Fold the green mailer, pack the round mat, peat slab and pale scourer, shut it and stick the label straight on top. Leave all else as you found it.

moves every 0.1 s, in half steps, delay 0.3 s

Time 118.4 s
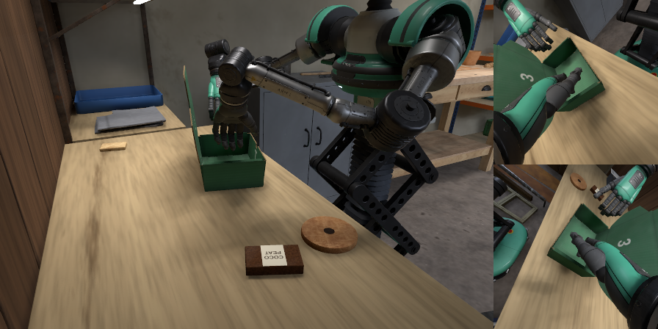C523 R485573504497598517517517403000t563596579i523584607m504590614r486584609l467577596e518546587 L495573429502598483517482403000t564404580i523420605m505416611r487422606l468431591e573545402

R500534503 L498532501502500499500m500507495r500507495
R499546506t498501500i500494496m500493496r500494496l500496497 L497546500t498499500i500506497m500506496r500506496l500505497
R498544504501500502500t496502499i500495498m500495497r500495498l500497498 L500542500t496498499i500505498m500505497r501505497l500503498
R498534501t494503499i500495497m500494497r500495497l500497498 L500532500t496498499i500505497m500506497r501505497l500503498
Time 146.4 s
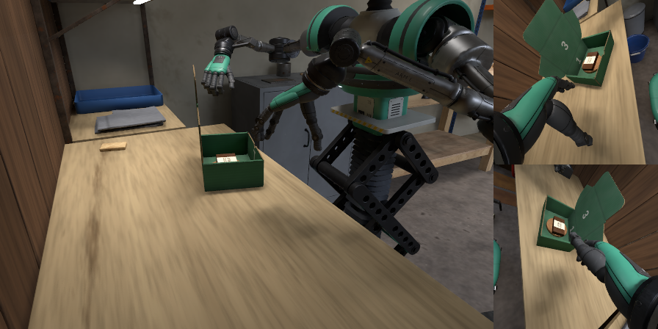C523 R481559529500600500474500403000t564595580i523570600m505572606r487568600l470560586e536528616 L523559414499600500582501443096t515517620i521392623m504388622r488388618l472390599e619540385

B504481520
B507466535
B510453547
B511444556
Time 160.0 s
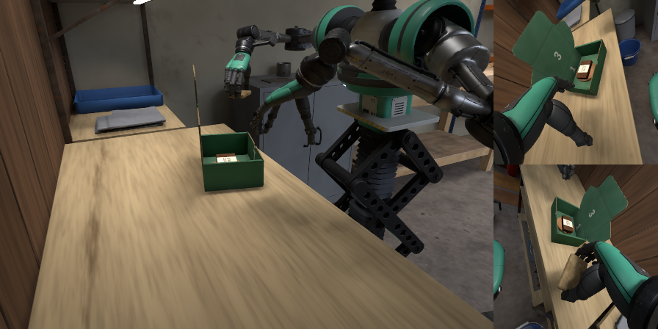C523 R499559541500600500466500406081t515498624i521593625m504594625r488593621l473590609e554518630 L522559424499600500577501436096t515517620i521392623m504388622r488388618l472390599e615540389

hold
hold
hold
hold
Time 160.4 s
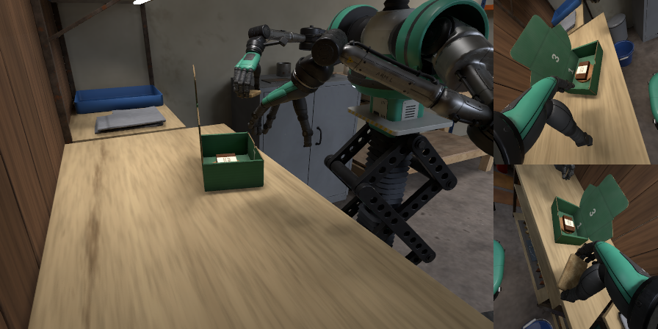C523 R506559541500600500460500408081t516497624i521592625m504593625r488593621l473590609e569518626 L521560423499600500572501431096t515517620i521392623m504388622r488388618l472390599e611540381

hold
hold
hold
hold
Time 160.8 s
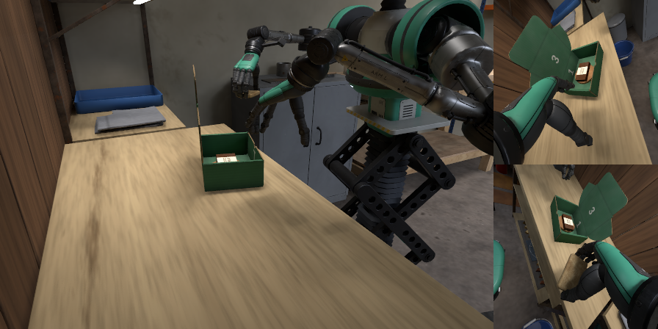C523 R505559542500600500459500409081t516497624i521592625m504593625r488593621l473590609e570518626 L519560424500600500572500431096t515517620i521392623m504388622r488388618l472390599e610540381

hold
hold
R504508462500490500500e446600466 B500500500
R492518420500480500500
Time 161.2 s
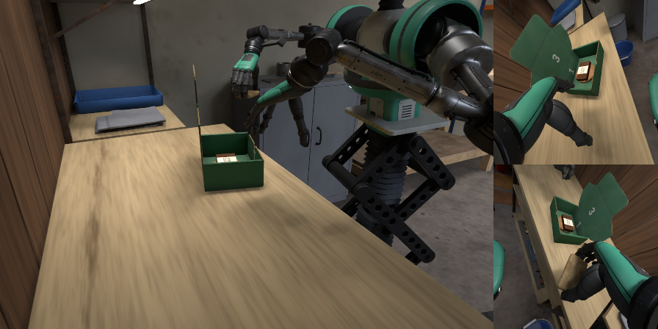C523 R505559541500600500459500409081t516497624i521592625m504593625r488593621l473590609e571515626 L519559423500600500572500431096t515517620i521391623m504388622r488388618l472390599e612539380

R485522391500474500500
R481520389500474500500t499514501i500490501m501498499r500497501 L499502498
R483518389500476500500
R486518390500476500500
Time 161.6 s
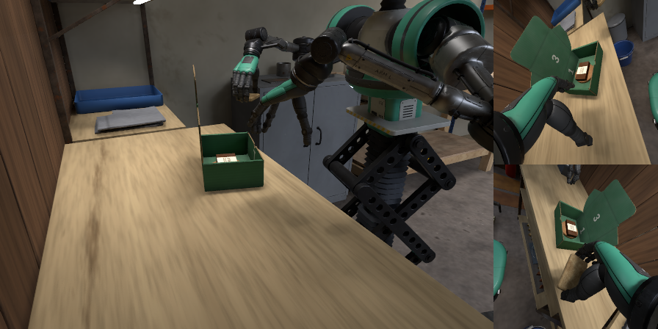C523 R504561531500600500467500405081t516497624i520592625m504593625r488593621l473590609e564528621 L520559423499600500572500431096t515517620i521391623m504388622r488388618l472390599e612539380

R487516391501476502500
R489516393500474503500r500498500
R487518394498474501500
R487518394498476501500
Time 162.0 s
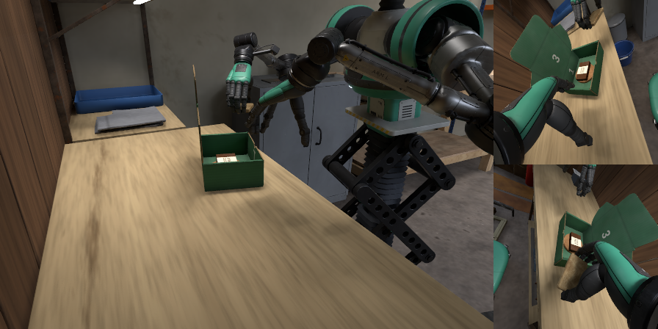C523 R500565510501600500484500401081t515497624i521592625m504594625r487593622l473590609e547544602 L519559423500600500572500431096t515517620i521391623m504388622r488388618l472390599e612539380

R484518394498476501500
R484518394498476501500
R485520395498476501500
R487518401498478501500 L504502499
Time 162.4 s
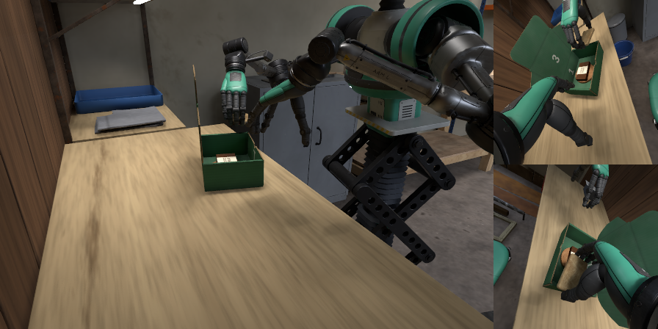C523 R496568488500600501501501400081t515497624i521592625m505594625r487593622l473590609e535548582 L520559423500600500572500431096t515517620i521391623m504388622r488388618l472390599e612539380

R491512436498486501500
hold
R501500502
hold
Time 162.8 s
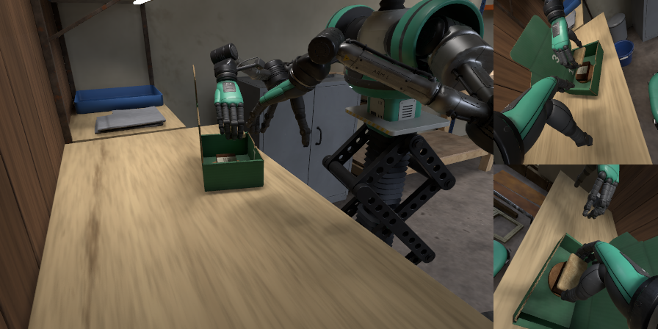C523 R493571468500600501518501402081t515497624i521592625m505594625r487593622l473590609e529546561 L519559423500600500572500431096t515517620i521391623m504388622r488388618l472390599e612539380

R502500503498500501500
hold
hold
R484526502500502500500
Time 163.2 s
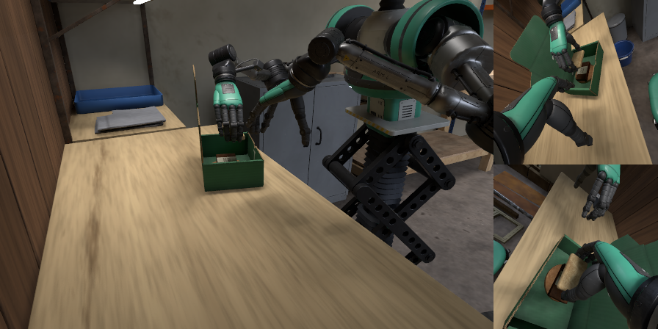C523 R492571467500600500518500402081t515497624i521592625m505594625r487593622l473590609e529546558 L519559423500600500572500431096t515517620i521391623m504388622r488388618l472390599e612539380

R470550503
R475566504
R491562502
R503552500
